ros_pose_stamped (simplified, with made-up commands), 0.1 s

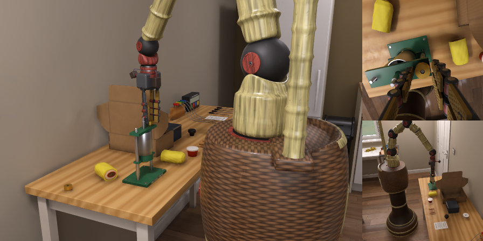R 446 -327 1092, 0 0 -100, -41 -91 0, 36. Base. Camera 82 918 1432, 18 -95 -26, -98 -19 -1
pose: {position: {x: 0.4456, y: -0.3270, z: 1.0915}, orientation: {x: -0.978, y: 0.208, z: 0.001, w: 0.001}}
gripper: {position: 0.0355}
base: {forward: 0.0000, left: 0.0000, turn_left: 0.000}

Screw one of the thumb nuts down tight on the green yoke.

pose: {position: {x: 0.4460, y: -0.3276, z: 1.0917}, orientation: {x: -1.000, y: 0.000, z: 0.002, w: 0.001}}
